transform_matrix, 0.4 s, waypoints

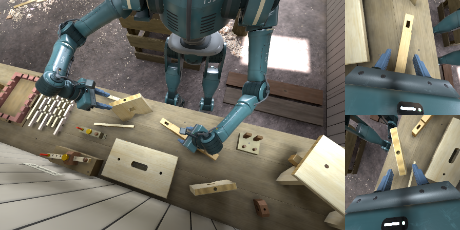R 432 -297 246, -21 38 -90, 86 51 1, 52. L 476 41 89, -23 -53 -82, -92 40 0, 60. Base. Camera 637 88 826, -31 -16 -94, -22 97 -9
right matrix: -0.460 0.863 -0.209 0.432 0.777 0.505 0.376 -0.297 0.430 0.010 -0.903 0.246; gripper: 0.052
left matrix: -0.327 -0.915 -0.234 0.476 -0.747 0.402 -0.529 0.041 0.578 0.002 -0.816 0.089; gripper: 0.060
base: 0.000 0.000 0.000

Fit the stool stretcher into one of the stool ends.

right matrix: -0.458 0.863 -0.213 0.409 0.780 0.505 0.368 -0.268 0.425 0.003 -0.905 0.177
left matrix: -0.319 -0.919 -0.232 0.456 -0.746 0.394 -0.537 0.007 0.585 0.002 -0.811 0.033
